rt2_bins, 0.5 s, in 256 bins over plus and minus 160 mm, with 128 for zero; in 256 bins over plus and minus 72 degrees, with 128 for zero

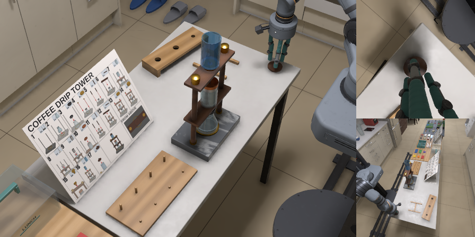R 439 -236 45, 0 0 -100, -100 9 0, 38. Base. Camera -74 1215 1369, 37 -55 -74, -83 -56 0

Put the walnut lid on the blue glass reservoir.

0 128 128 116 128 128 128 180 128 128 128
